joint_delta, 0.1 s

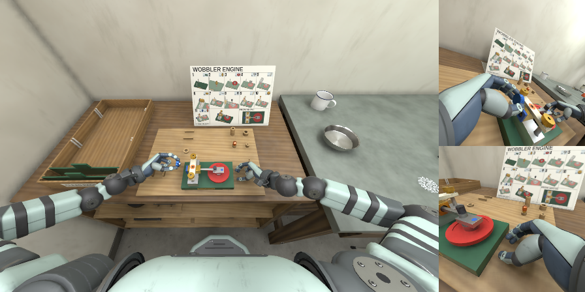R joints 49 67 102 133 15 30 -47, 406 -82 28, 0 72 -70, 100 1 0, 26, tips 12 20 105, 20 58 105, 5 58 105, -8 34 56. L joints 107 81 30 124 -25 -16 -33, 409 165 114, -4 -98 -21, -100 5 -4, 17, tips 13 -24 104, 20 -54 106, 5 -54 105, -8 -36 47. Torso joints 750. Base. Head 0 53. Camera 126 1 596, 61 0 -80, 0 -100 0

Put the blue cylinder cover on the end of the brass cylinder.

R499498499497499499498501t500500500i500500500m500500500r500500500 L382435492463354508519485t501488497i499507498m500505498r500500500 B500500500
